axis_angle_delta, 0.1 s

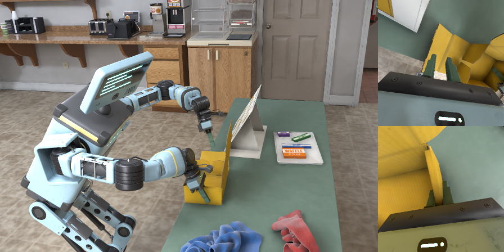R 607 -110 28, 44 -1 -90, -1 -100 1, 9. L 578 256 99, 29 -23 -93, 17 -94 28, 24. Base. Camera 837 -1436 952, -20 89 -40, 98 19 -5

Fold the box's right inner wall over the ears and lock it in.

right position: 0.1 -0.1 -0.4; rotation: -0.64 -0.67 -0.37 0.5; gripper: 0.6
left position: 0.5 3.9 -0.9; rotation: -0.63 0.41 0.66 3.8
base: 0.0 0.0 0.0
